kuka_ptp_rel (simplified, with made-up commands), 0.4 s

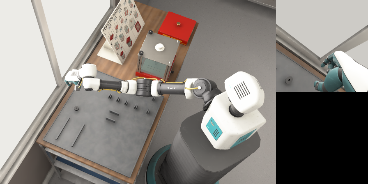R joints 46 39 62 10 -77 28, 547 -629 169, -1 -1 -100, 66 -75 1, 28, tips 15 17 124, 15 77 125, 6 43 74, -10 40 66, -22 39 59. Torso joints 342. Base. Camera 726 259 1583, -30 -42 -86, -88 47 8

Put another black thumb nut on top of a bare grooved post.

PTP_REL {A1 -6.53, A2 -3.35, A3 1.08, A4 5.69, A5 8.55, A6 -8.56}
GRIP(28.7)
